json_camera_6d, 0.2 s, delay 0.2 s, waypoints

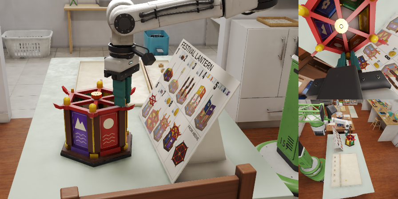R -72 1 986, -3 92 39, 48 -33 81, 17. Base. Camera 557, 2 -92 -39
{"arm": {"position": [-0.072, 0.001, 0.986], "rotation": [-0.876, -0.211, 0.434, 0.482, -0.332, 0.811], "gripper": 0.017}, "base": [0.000, 0.000, 0.000]}

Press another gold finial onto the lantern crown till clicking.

{"arm": {"position": [-0.072, 0.010, 0.990], "rotation": [-0.876, -0.211, 0.434, 0.482, -0.332, 0.811], "gripper": 0.000}, "base": [0.000, -0.001, 0.000]}
